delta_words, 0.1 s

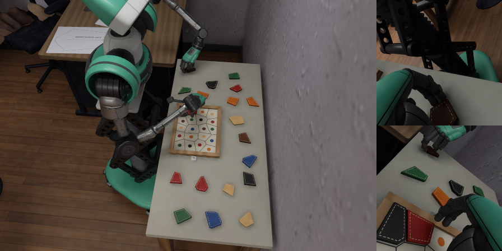R 29 1129 966, 3 99 10, 21 -11 97, 62, tips 15 9 124, 24 85 126, 6 86 126, -10 41 61, -22 39 55. L -1 1181 1327, 0 100 0, 72 0 69, 45, tips 15 -16 125, 24 -75 126, 7 -76 125, -10 -40 66, -22 -39 60. Base. Camera 1196, 0 79 61, 100 0 0

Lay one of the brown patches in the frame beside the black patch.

R right 20 up 12 near 55 tipnear 1 cw 12 tipleft 1 open 1t500500500i500500500m500500500r500500502l501498502 L right 1 down 1 away 1 tipaway 0 close 17t500492499i499503499m499504499r500500499l501500499
